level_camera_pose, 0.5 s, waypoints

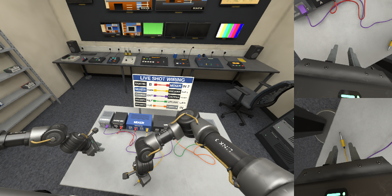R -43 734 115, -14 99 -10, -56 0 83, 35. L -301 669 261, 27 93 25, 70 -1 -71, 32. Base. Camera 800, 0 67 74, 100 0 0
R489684279486599490444500583035 L425667315527593525570499429032 B500500500

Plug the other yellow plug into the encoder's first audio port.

R490696279486598490441500581035
